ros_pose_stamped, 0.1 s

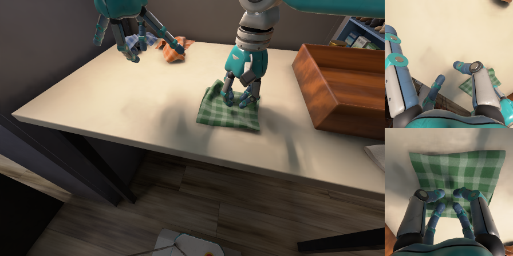R 474 -14 28, -1 -1 -100, 71 70 -1, 26, tips 0 -20 123, 20 0 123, 0 20 123, -19 0 123. L 459 218 127, 17 0 -99, 99 1 17, 27, tips 0 20 123, 97 0 108, 0 -20 123, -96 0 109. Base. Head 14 49. Camera 152 19 267, 64 16 -75, 25 -97 0
right_pose: {position: {x: 0.4740, y: -0.0136, z: 0.0277}, orientation: {x: -0.386, y: -0.923, z: 0.005, w: 0.002}}
right_gripper: {position: 0.0263}
right_thumb: {thumb_x: 0.0000, thumb_y: -0.0199, thumb_z: 0.1233}
right_index: {index_x: 0.0199, index_y: 0.0000, index_z: 0.1235}
right_middle: {middle_x: 0.0000, middle_y: 0.0198, middle_z: 0.1234}
right_ring: {ring_x: -0.0195, ring_y: 0.0000, ring_z: 0.1231}
left_pose: {position: {x: 0.4592, y: 0.2180, z: 0.1270}, orientation: {x: 0.701, y: 0.708, z: 0.060, w: 0.061}}
left_gripper: {position: 0.0266}
left_thumb: {thumb_x: 0.0000, thumb_y: 0.0200, thumb_z: 0.1234}
left_index: {index_x: 0.0966, index_y: 0.0000, index_z: 0.1082}
left_middle: {middle_x: 0.0000, middle_y: -0.0200, middle_z: 0.1235}
left_ring: {ring_x: -0.0962, ring_y: 0.0000, ring_z: 0.1086}
base: {forward: 0.0000, left: 0.0000, turn_left: 0.000}
head: {pan: 0.249, tilt: 0.851}

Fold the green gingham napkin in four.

right_pose: {position: {x: 0.4722, y: -0.0132, z: 0.0253}, orientation: {x: -0.386, y: -0.922, z: 0.004, w: 0.002}}
right_thumb: {thumb_x: 0.0000, thumb_y: -0.0202, thumb_z: 0.1230}
right_index: {index_x: 0.0200, index_y: 0.0000, index_z: 0.1235}
right_middle: {middle_x: 0.0000, middle_y: 0.0199, middle_z: 0.1234}
right_ring: {ring_x: -0.0200, ring_y: 0.0000, ring_z: 0.1236}
left_gripper: {position: 0.0269}
left_thumb: {thumb_x: 0.0000, thumb_y: 0.0207, thumb_z: 0.1236}
left_index: {index_x: 0.0969, index_y: 0.0000, index_z: 0.1084}
left_middle: {middle_x: 0.0000, middle_y: -0.0198, middle_z: 0.1235}
left_ring: {ring_x: -0.0955, ring_y: 0.0000, ring_z: 0.1091}
base: {forward: -0.0001, left: 0.0000, turn_left: -0.001}
